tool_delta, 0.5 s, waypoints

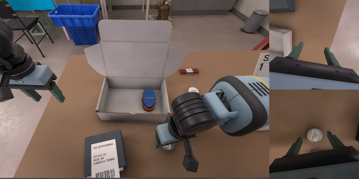R 121 442 121, 0 100 0, -97 0 -24, 82. L -277 325 223, 0 100 1, -100 0 5, 70. Base. Head 0 52. Camera 485, 0 78 62, 100 0 0

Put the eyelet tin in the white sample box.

R500500528500500500500 L500500500 B500500500 E500500
